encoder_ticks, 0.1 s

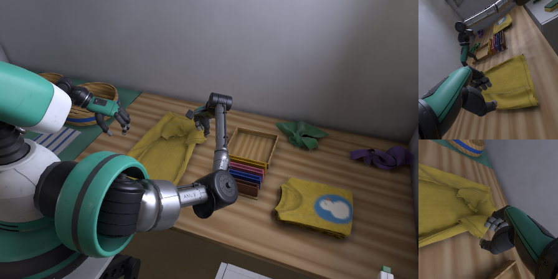R joints 54 27 -34 71 62 -70 -30, 630 -154 904, 3 3 -100, 66 75 4, 30, tips 15 24 125, 21 69 126, 4 70 125, -13 70 122, -27 72 109. L joints 36 38 -24 118 74 -81 -23, 439 88 987, 5 -14 -99, -34 93 -15, 34, tips 15 -22 124, 21 -71 125, 4 -72 125, -13 -72 122, -28 -74 109. Torso joints 274. Base. Camera -257 -536 1680, 71 29 -65, 35 -94 -3
2666,2350,1663,2856,2755,1252,1705,30,15,24,125,21,69,126,4,70,125,-13,70,122,-27,72,109,2454,2480,1779,3389,2893,1125,1784,34,15,-22,124,21,-71,125,4,-72,125,-13,-72,122,-28,-74,109,274,0,0,2048

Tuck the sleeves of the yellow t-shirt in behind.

2667,2344,1661,2845,2753,1259,1699,30,15,24,125,21,69,126,4,69,126,-13,70,122,-27,72,109,2466,2450,1730,3410,2864,1121,1804,34,15,-22,124,21,-72,125,5,-72,125,-13,-72,122,-27,-74,109,274,0,0,2048
